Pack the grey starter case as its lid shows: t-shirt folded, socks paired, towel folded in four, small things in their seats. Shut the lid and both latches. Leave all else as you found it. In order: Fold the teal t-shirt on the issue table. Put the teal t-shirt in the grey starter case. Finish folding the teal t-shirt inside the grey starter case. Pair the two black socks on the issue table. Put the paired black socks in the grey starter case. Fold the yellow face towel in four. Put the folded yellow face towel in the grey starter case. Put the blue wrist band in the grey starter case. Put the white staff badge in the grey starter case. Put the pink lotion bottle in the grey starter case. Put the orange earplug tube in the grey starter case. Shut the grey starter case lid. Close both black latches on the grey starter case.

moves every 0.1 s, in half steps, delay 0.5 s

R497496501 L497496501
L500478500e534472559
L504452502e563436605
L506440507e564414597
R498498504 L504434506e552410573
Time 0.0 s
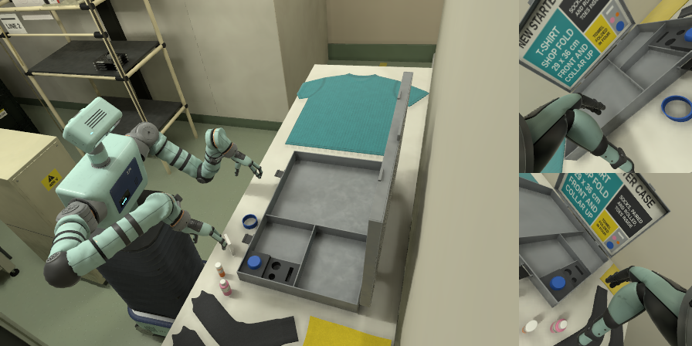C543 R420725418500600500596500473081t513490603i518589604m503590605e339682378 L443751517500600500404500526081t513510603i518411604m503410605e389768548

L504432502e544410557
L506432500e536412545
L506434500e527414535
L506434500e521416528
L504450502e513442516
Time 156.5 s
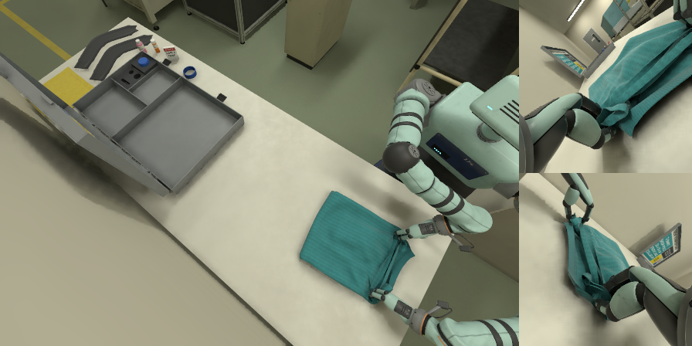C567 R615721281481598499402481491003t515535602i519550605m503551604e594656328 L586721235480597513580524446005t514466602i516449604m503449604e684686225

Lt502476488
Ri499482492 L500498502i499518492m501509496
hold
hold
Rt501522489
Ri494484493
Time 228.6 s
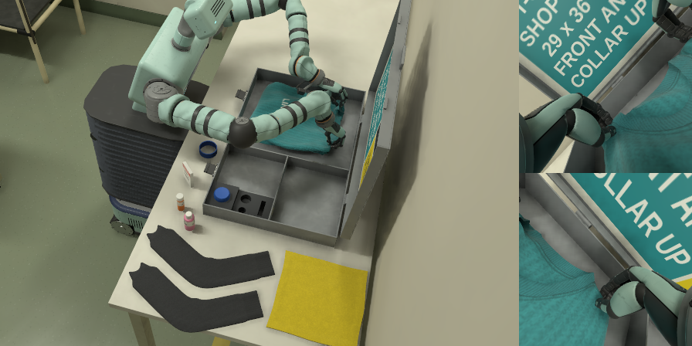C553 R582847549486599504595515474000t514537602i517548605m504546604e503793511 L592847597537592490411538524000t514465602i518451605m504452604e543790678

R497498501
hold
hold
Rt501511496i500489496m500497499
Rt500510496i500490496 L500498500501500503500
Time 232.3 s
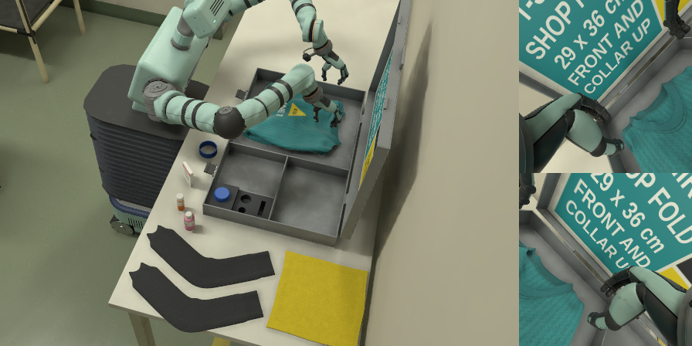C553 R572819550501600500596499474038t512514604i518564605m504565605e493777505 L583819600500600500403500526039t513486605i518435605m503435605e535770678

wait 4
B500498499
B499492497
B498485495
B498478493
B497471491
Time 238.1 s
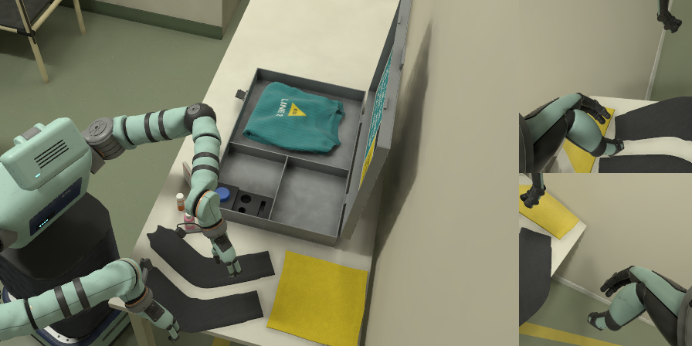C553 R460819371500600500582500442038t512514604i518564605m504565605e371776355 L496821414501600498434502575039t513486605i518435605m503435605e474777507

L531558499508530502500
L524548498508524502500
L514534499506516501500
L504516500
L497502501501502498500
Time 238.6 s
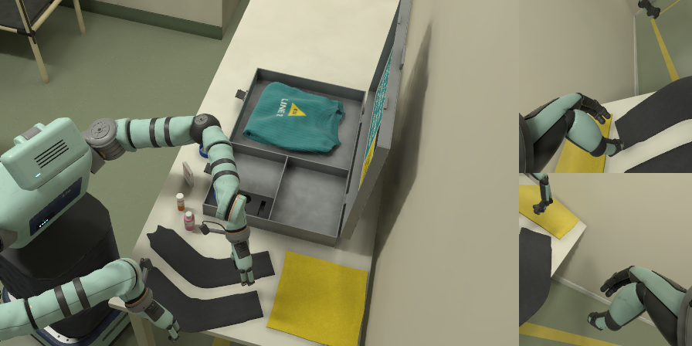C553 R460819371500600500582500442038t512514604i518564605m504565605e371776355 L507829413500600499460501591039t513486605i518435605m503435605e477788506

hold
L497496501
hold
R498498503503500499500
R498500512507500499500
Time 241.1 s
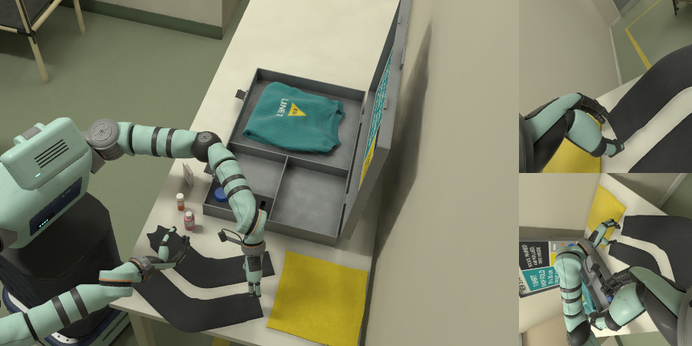C553 R467791421544467583550586508038t512514604i518564605m504565605e369785351 L513841412499600505478495597040t513487605i518435605m503434605e478797500

R503526437603544562500
R492542449598542562500
R479556461590540564500e494494499
R467560477586538564500e492494498
R457562492579536563500e492496498
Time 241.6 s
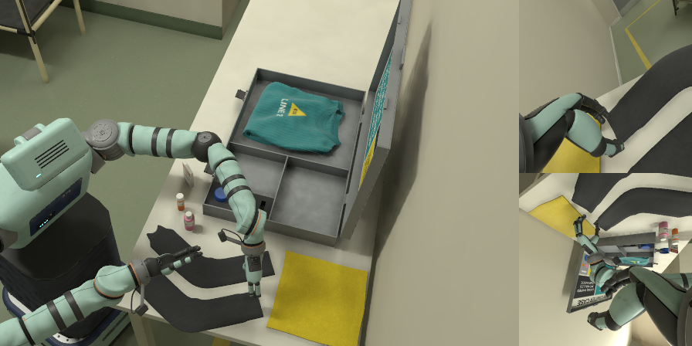C553 R477785400590457499528558576038t512514604i518564605m504565605e367789349 L513841412499600505478495597040t513487605i518435605m503434605e478797500

R447558505571532562500e496496500
R441552515563530560500e497500498
R437546522556528559500e498500499
R437536527549524555500e498500499
R438524529542520551500e497494501
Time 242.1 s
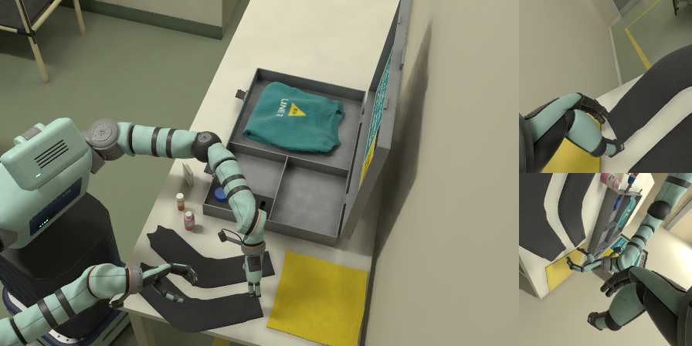C553 R472802387583536457546500589038t512514604i518564605m504565605e364788347 L513841412499600505478495597040t513487605i518435605m503434605e478797500

R440518529536516546500
R446510527529512539500e500500500
R454508525523510533500e504506500
R464504519518508529500e504504500
R472500514513506521500e504504500
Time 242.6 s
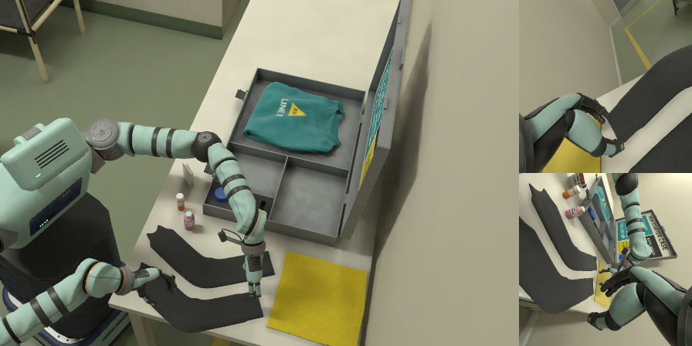C553 R454818393537590477572488568038t512514604i518564605m504565605e361787347 L513842412499600505478495597040t513487605i518435605m503434605e478797500

R481500510508504514500
R490496506
R494496503501500503500
hold
hold
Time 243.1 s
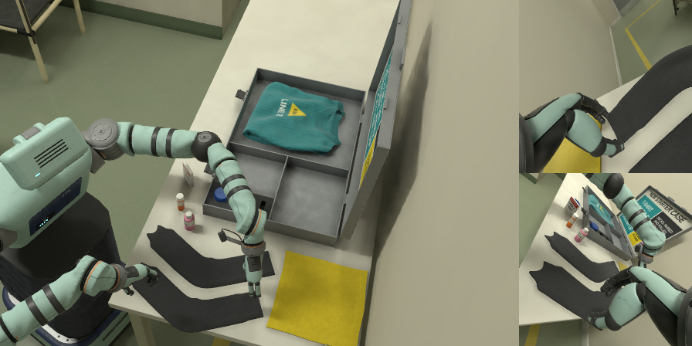C553 R441821400505600497581498558038t512514604i518564605m504565605e360786347 L513841412499600505478495597040t513487605i518435605m503434605e478797500

R500498500
R501498507500498500500t500501500 L497496501498500499500t500499500i500501500m500501500
R500502521500492500500t501506500i500497500m500498500 L499496502497500498500
R499508534500484500500t500502500i500498500m500497500 L499498502492500498500m501500500e501502503
R501514547500476500500t500505500i500497500m500498500 L499500502488500498500t500495500i500503500m500501500
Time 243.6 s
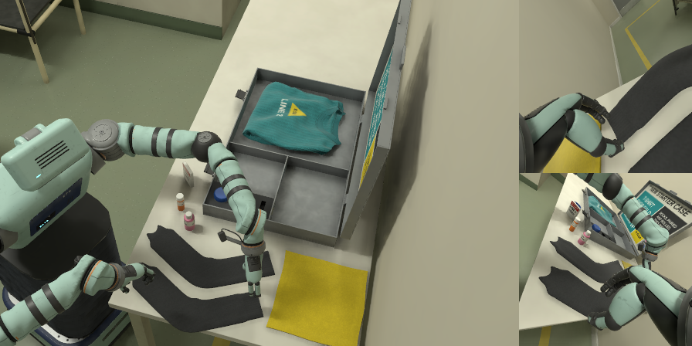C553 R439821401500600500582500557038t512514604i518564605m504565605e360786347 L513841412499600505478495597040t513487605i518435605m503434605e478797500

R503518557500472500500t500499500i500500501 L501500503488500498500t500499500i500501500
R502524558499472502500t500502500i500499500m500499500 L502502501488500498500t500498500i500502500
R499528555497472501500t500507499i500495499m500497499 L500504500489500496500t500493499i500505499m500503500
R498534552497472501500t500501500i500498500m500497500 L500506500490500497500t499497500i500503500m500503500
R498538549499472502500t500503500i500497500m500499500 L497506501492500498500t500497500i500502500m500501500
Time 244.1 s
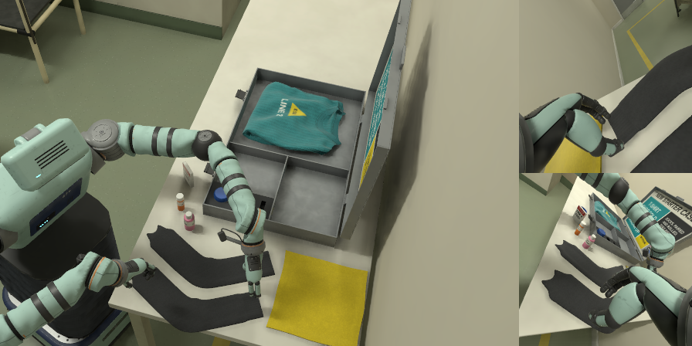C553 R439822405499600500578501562033t513517604i518562605m504564605e363787347 L513841412500600502478498598039t513486605i518435605m504435605e478797501

R498540545500472500500t500497501i500501501m500499501 L497508501494500499500t500501500m500501500
R496544539500474500500i500501500 L497510501t500498500i500502500m500501500
R494548536497476501500i500501500 L497512501t500492498i500506499m500503499
R493552528497478501500t500499500 L497516501t500501500i500499500m500499500
R495554518497486501500 L497526501i500498500m500501500
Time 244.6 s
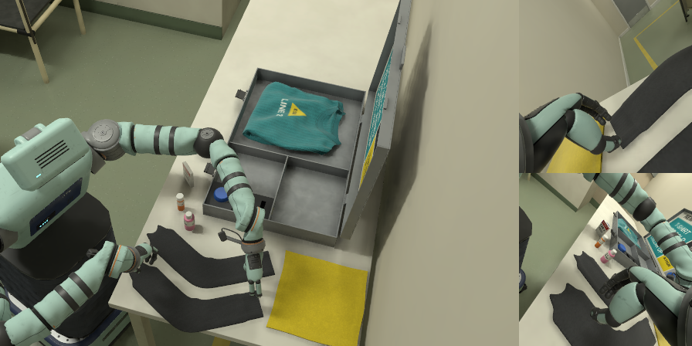C553 R440832421498600497556503583026t513521604i518559605m504560605e375792352 L514843412502599490478510597029t513480604i518440605m503438605e479799506

R496550507500494500500 L497532501
R496538503 L497528501
R497524501 L496520500
R497510501 L496508500
hold
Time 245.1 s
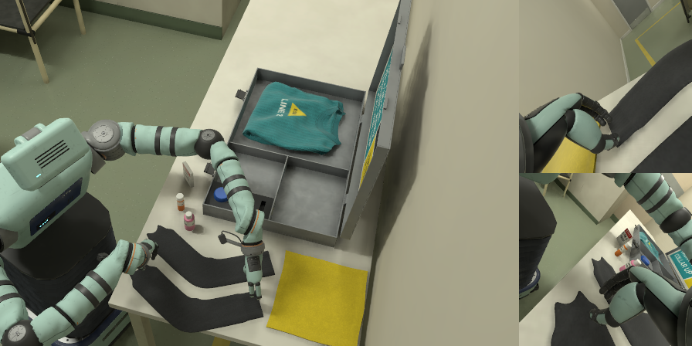C553 R439846430498600495536505593028t513519605i518560605m504560606e384802357 L514848412503599488478512597025t513478604i518442605m503439605e479802507

hold
hold
Lt501501501
hold
Ri500501500m499501500
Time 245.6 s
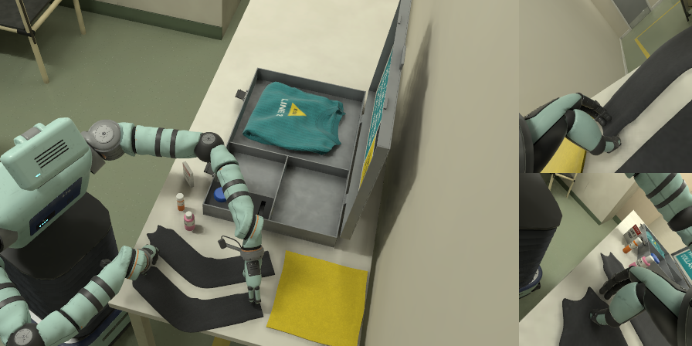C553 R439853431498600495534505594028t513519605i518559605m504559605e385808357 L514854412503599488478512597028t512481604i518441605m503440605e479805507

Rt500501500
hold
Rt500502500m501500500 Lt501499500m500499500
Ri500499500m500499500 L498502499t501495499i500502500m500501500
R497500496497500501500t500503500i500497500m500497500 L499502497498500499500t501490498i500505499m500503500
R497500494t500505499i500498500m500499500 L500502496t502482496i500510498m500505499
R497500494t501511497i500493499m500497499 Lt502485496i500509498m500505499
R497500494t502518494i500488497m500494498 L497498496498500499500t502483493i499512496m500507498
R496498495497500501500t502521492i500485495m500492497 L497494496t501487495i499510497m500507498
R495496497 L497494496498500499500m500506499
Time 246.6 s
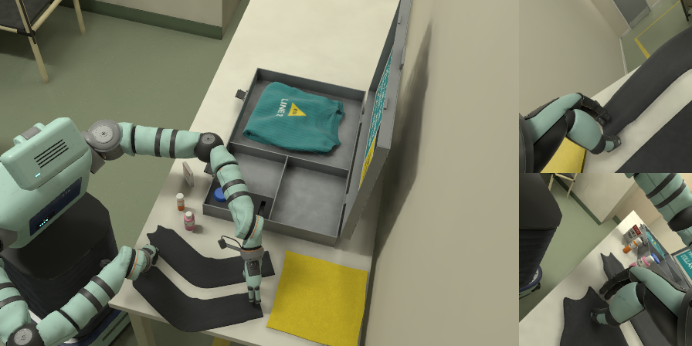C553 R439854431498600495534505594026t513520605i518559605m503559605e385809357 L514854411502599488478512597025t512478604i518442605m503440605e479806506

R495496497t501510497i499493498m500496499 L497494496i500509497
R496498495m500497500 L497496496498500499500t501488495i500511496m500504499
R496498495498500499500t501510496i499491497m501496500 L497496496i500512496m500505499
R497496496497500501500t501511495i500489496m501495499 L497498496
R497496496t501512495 L497496496497500501500t501487494i500513495m501505498
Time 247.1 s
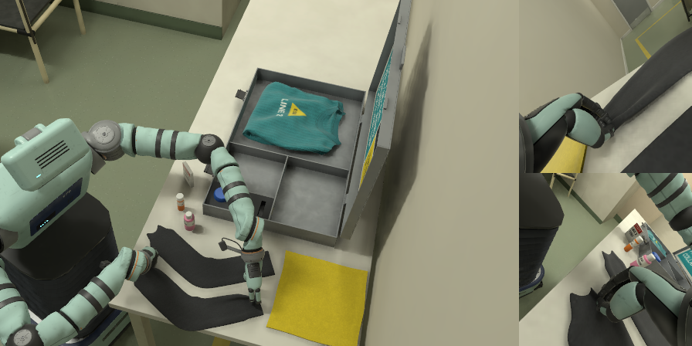C553 R439854430497600494534507594000t514537600i518548603m503551603e384808357 L514854410503599487478513597000t514462600i517451603m503449603e479806506

R496498495i500488496m500495499 L497496496t501486494m501505498
R496498495 L497496496
R497498496498500499500t501513494i499487495m500494498 L497496496i499513495
Rt501514494 Lt501485493m500506498
Ri499487495 Li499514495
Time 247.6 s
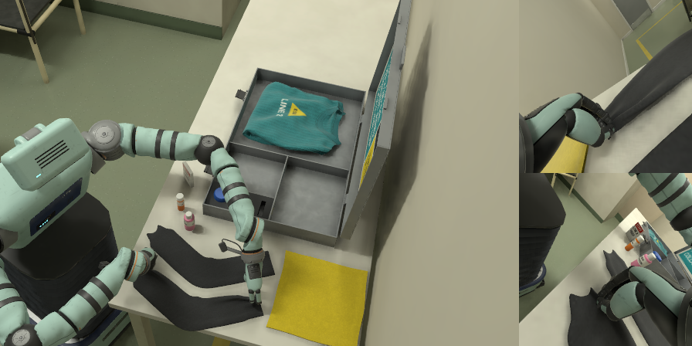C553 R438854428497600493534508594000t514538601i517549604m504549603e384807357 L514854409503599486478514597000t514463601i517451604m503451604e479807505

hold
R497498501t501515493i499486495m500494498 Li499515494
Lt501484493m500506498
Rm500494497 Lt501484492
Rt501516492i500486494m500494497
Lt501483492i499515494
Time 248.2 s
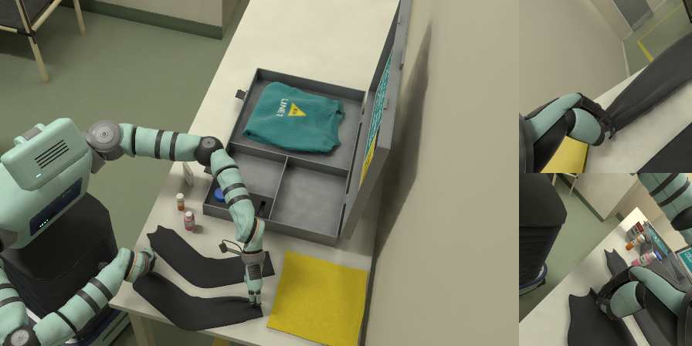C553 R438854427497600492534509594000t514538602i518549604m504548604e383807356 L514854408503599485478515596000t515462602i518451605m504452604e479807504

hold
hold
Li500516494m500505498
Li500516493
R498490499 L497488501
R497478498503500499500 L497476498503500499500t502482491i500516493
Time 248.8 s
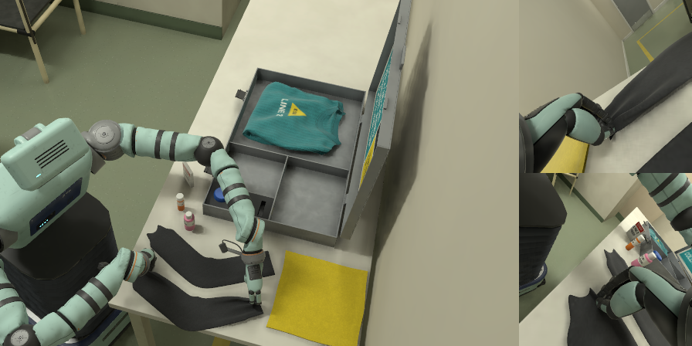C553 R438854428497600492534509594000t514537602i518549605m503547604e383807356 L515854408503599485478515596000t514462602i517451605m503454604e479807504

R497462498 L497460498504500500500
R497452498505500498500 L495448497506500501500
R497446498m501495498 L495444497506500501500
R497444496503500499500 L496444495506500501500
R497446496503502499500 L497444498506500501500e494470474
R497446498505502498500 L497444498
R497446498505502498500 L495442497503500499500
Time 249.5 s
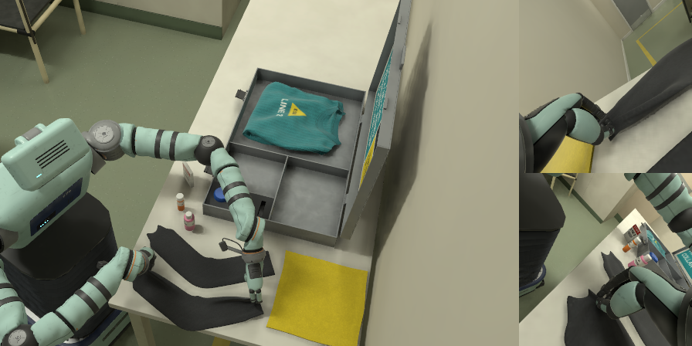C553 R438849427498600493534507594000t515537602i518549605m503546604e383805356 L515849408503599487478513597000t513462602i515451605m503454604e479805503

R497446496503504499500 L495444497504500500500
R497444498503504499500 L497444498
R498444499503504499500 L498444499502500501500
R498454499501504498500 L497454501
R497466501 L496466500
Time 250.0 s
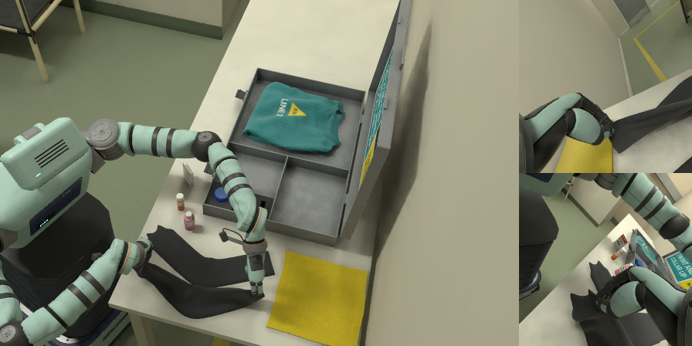C553 R438835426499600497535503594000t515537602i518549605m504546604e380798355 L514835407502600492478508597000t513462602i515451605m503454604e478796500

R497480501500502500500 L496480500
L497490501
hold
hold
hold
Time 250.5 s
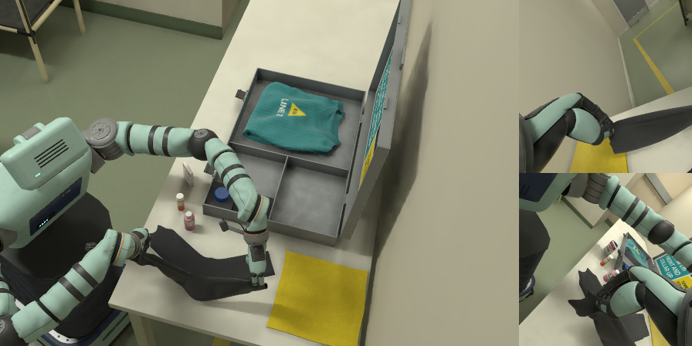C553 R438822426500600500538500592000t515537602i518549605m504546604e379790355 L514822406501600494478506597000t513462602i515451605m503454604e476790496

hold
hold
hold
hold
hold
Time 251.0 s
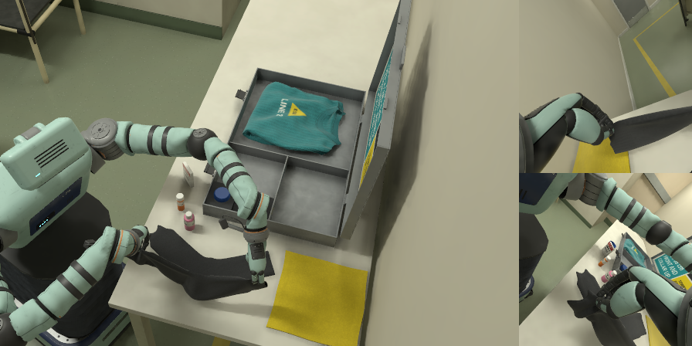C553 R438819426500600500540500592000t515537602i518549605m504546604e379789355 L514819406501600495478505597000t513462602i515451605m503454604e476789495

hold
R500498512500498500500 L500498512
R503498523 L502498524
R507498533500496500500 L506498535
R509500542 L508500543
R510504544501498498500 L509502546498500499500e505502537
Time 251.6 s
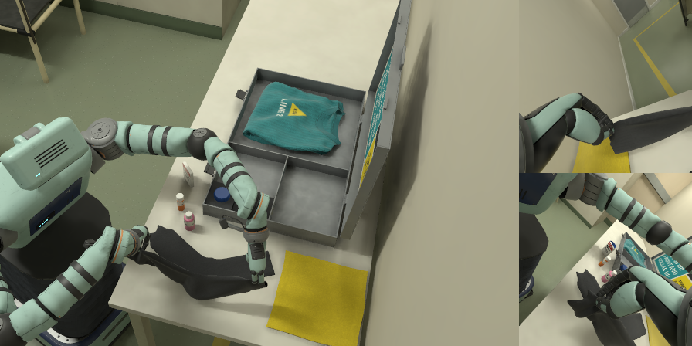C553 R438819426500600500540500592000t515537602i518549605m504546604e379789355 L514819406501600495478506597000t513462602i515451605m503454604e476789495

R508508543500498500500e528498525 L508506543496500500500
R507516536496498500500 L506516538496500500500
R506526531493500501500 L505526532494500499500
R504532530495500502500 L504532530
R504530530497500501500 L505530528
